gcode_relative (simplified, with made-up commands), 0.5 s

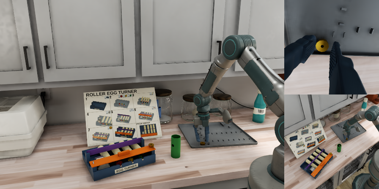R 558 -118 41, -7 -10 -99, -60 -79 13, 32. Base. Camera -284 816 648, 83 -50 -26, -52 -85 -2

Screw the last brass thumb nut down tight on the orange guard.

G91 G1 X0.3 Y1.7 Z-1.2
